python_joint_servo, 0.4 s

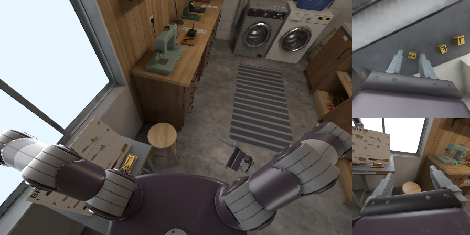R joints 56 47 41 113 -110 -78 138, 300 -175 238, 54 84 -7, 79 -48 38, 94. L joints 73 60 21 72 29 16 121, 234 665 69, 19 18 -97, 66 -75 -1, 43. Torso joints 818. Base. Camera 13 6 884, 58 3 -81, 6 -100 0
right.servo_j([0.970, 0.825, 0.715, 1.966, -1.924, -1.365, 2.412])
right.gripper.move(0.094)
left.servo_j([1.278, 1.055, 0.359, 1.253, 0.501, 0.279, 2.113])
left.gripper.move(0.043)
torso.move(0.818)
base.move(0.000, 0.000, 0.000)

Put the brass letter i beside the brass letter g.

left.servo_j([1.283, 1.069, 0.370, 1.233, 0.528, 0.280, 2.081])
